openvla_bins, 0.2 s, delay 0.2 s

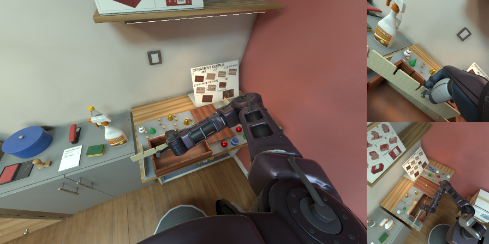R -67 106 631, -3 56 83, -33 -79 52, 0, tips 13 35 104, 21 43 106, 5 45 104, -9 36 47, -18 35 42. Base. Head -20 50. Camera 704, 0 -64 -77

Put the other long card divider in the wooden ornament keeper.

159 127 130 128 127 127 0 128 128 128 128 128 128 128 128 128 128 128 128 128 128 128 128 128 128 128 128
